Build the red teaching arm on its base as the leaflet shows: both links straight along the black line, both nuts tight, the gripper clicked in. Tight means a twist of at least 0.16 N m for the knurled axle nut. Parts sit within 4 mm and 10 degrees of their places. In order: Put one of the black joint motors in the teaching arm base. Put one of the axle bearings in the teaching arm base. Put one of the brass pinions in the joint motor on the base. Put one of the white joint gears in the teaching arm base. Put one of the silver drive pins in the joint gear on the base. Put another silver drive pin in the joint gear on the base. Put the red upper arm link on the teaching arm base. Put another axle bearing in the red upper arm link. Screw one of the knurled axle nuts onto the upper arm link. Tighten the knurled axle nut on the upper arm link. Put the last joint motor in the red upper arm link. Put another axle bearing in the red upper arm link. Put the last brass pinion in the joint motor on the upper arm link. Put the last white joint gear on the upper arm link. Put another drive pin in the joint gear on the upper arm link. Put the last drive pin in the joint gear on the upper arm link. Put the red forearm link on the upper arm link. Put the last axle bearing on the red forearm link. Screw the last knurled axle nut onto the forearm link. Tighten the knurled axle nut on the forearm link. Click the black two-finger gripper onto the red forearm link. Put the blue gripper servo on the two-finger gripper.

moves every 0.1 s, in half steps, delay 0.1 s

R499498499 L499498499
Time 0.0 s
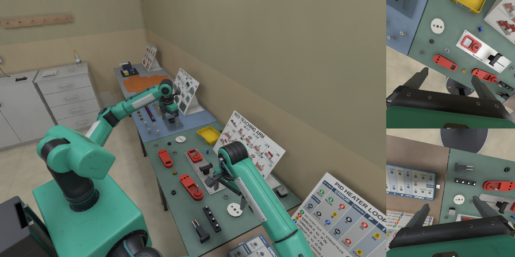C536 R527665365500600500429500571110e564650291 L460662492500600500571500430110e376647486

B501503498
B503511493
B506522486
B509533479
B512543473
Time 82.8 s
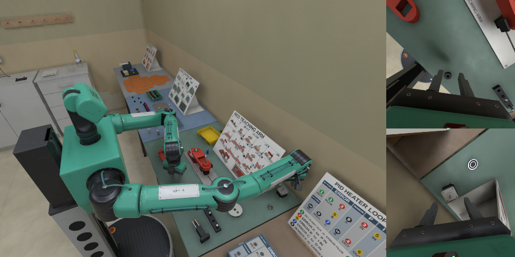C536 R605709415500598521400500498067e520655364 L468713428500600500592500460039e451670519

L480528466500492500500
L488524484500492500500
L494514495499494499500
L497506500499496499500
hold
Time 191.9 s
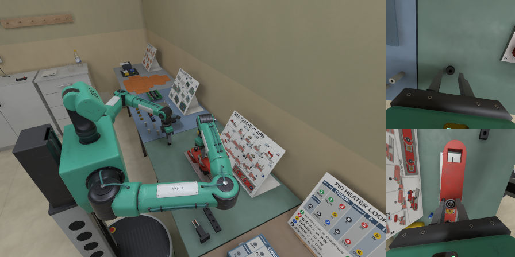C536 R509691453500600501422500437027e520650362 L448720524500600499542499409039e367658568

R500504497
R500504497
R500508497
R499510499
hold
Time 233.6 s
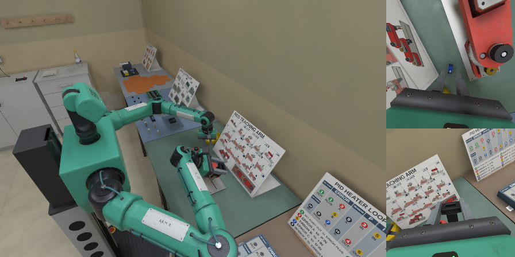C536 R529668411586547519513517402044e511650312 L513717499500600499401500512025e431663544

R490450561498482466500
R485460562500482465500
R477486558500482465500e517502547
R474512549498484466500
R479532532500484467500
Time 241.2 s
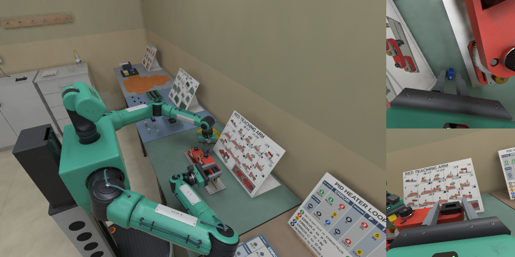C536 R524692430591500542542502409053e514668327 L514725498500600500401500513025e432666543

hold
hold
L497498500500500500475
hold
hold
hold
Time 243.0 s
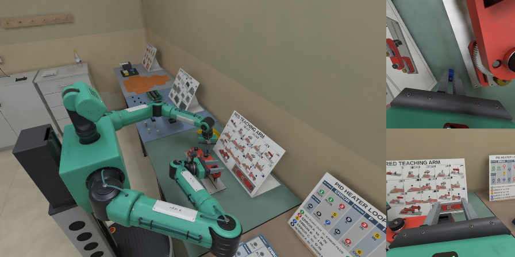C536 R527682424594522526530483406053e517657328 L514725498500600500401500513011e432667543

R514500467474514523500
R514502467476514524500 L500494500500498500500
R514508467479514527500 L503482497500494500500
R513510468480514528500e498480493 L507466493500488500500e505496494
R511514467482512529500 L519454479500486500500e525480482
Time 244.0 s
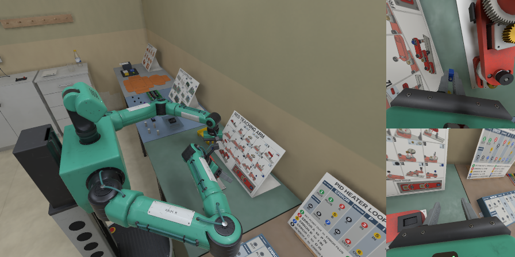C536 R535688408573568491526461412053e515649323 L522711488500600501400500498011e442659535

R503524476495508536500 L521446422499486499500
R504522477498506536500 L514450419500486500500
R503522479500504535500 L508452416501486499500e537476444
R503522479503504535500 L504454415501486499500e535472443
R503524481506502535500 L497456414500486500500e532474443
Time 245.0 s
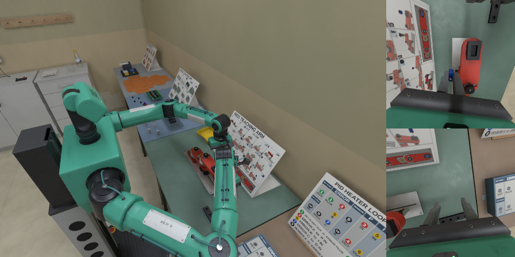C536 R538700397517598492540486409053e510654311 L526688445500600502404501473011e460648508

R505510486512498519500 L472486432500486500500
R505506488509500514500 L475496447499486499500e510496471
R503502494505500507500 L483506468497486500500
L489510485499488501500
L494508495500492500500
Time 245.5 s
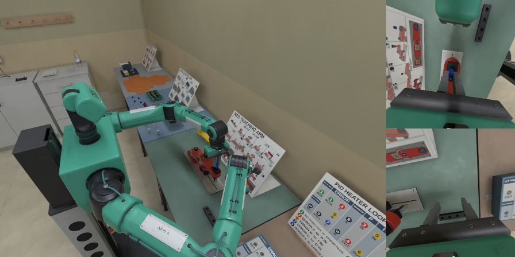C536 R540703393501600502541501409053e508656306 L521686428500600502408501461011e463646499

hold
hold
L496498502500500500500
hold
L497500503
L497502503
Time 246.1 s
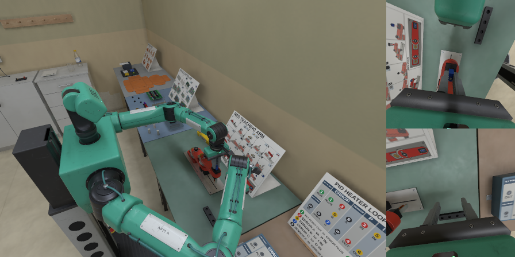C536 R540703393501600501542501409053e508656306 L520687428500600502410501457011e463647499

L497504503
L496504502
L497504500
L497504500
L499506501
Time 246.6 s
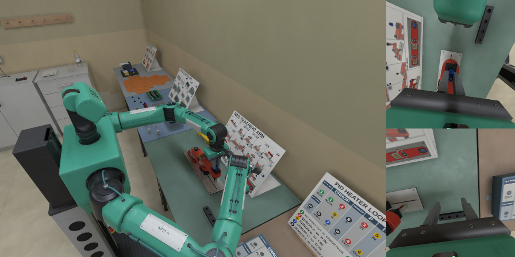C536 R540703393501600501542501409053e508656306 L520688428500600502410501457011e463648499

L497510503
R497498500 L496510502
hold
L497500500
hold
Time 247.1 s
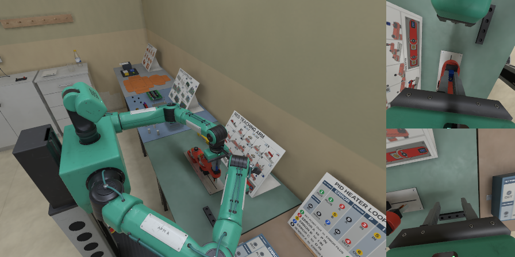C536 R540703393501600501542501409053e507656306 L520691428500600502410501457011e463649499

hold
L499500501500500500514
L499500501500500500509
hold
L496498502
L496488502
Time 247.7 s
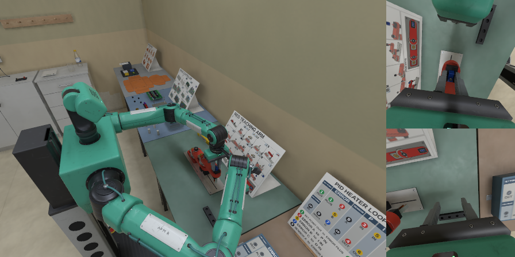C536 R540703393501600501542501409053e507656306 L520691428499600502410500457020e463649499

L496472502
L489456503
L472444507e494466516
L451444515500500500521e487458532
L436452523e478448548
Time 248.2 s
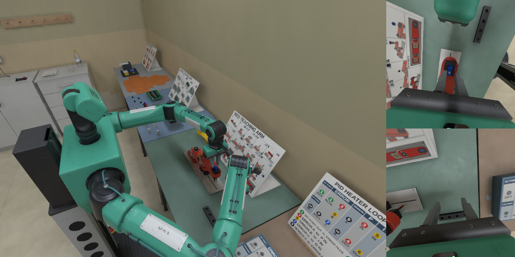C536 R540703393501600501542501409053e507655306 L518683428500600502409500458020e462645501

L426468525e476456551
L421472525e474470552
L418480525e476484548
L419480527e470474551
L425482524e468464547
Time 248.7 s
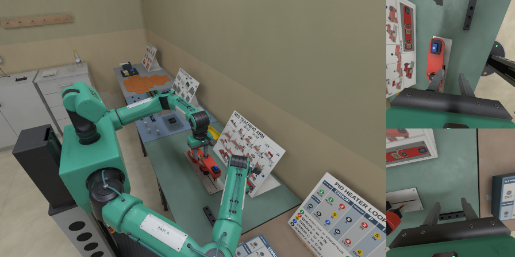C536 R540703393501600501542501409053e507656306 L500675434500600502410501457041e456635514

L436486520e474474538
L451492515500500503500e483490525
L467494510
L481496507
hold
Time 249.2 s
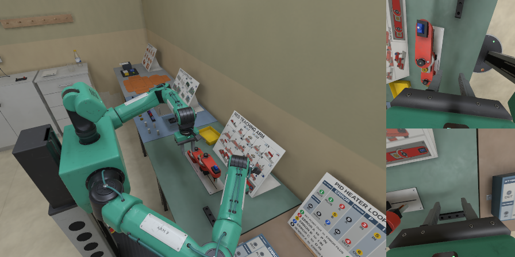C536 R540703393501600501542501409053e507656306 L486672439499600502410500457041e450629522

hold
hold
hold
hold
hold
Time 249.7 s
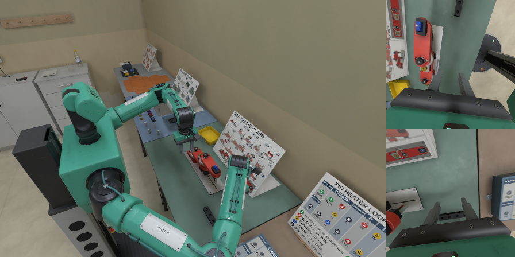C536 R540703393501600501542501409053e507656306 L485672439499600502410500457041e449629523

hold
hold
hold
hold
hold
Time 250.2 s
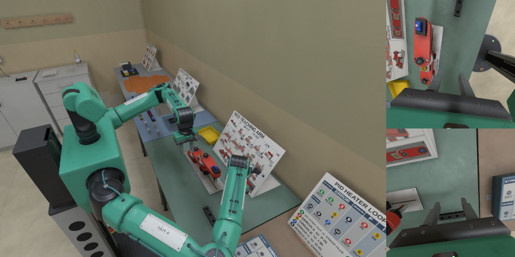C536 R540703393501600501542501409053e507656306 L485672439499600502410500457041e449629523

done
